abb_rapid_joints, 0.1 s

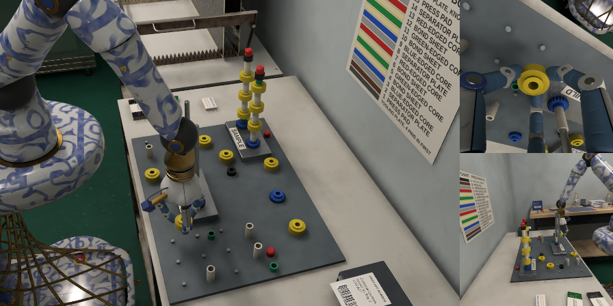R joints 42 35 12 120 -16 27 -111, 393 -212 82, 0 -1 -100, -5 100 -1, 32, tips 0 -28 146, 19 11 146, -20 12 146. Torso joints 509. Base. Camera 313 -898 913, 19 72 -67, 97 -22 4
MoveAbsJ [42.5,34.5,12.0,120.1,-15.9,26.6,-111.0], vmax, fine, tool0;
g_MoveTo 32.5;
Set_thumb [0.0,-27.5,146.1];
Set_index [18.6,11.0,146.0];
Set_middle [-20.4,11.9,145.9];
Set_torso [508.7];
Set_base [0.0,0.0,0.0];

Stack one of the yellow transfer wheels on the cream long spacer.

MoveAbsJ [44.3,27.6,14.9,119.5,-12.9,34.0,-111.6], vmax, fine, tool0;
g_MoveTo 17.8;
Set_thumb [0.0,-17.0,142.6];
Set_index [9.1,2.5,141.5];
Set_middle [-10.4,4.4,141.4];
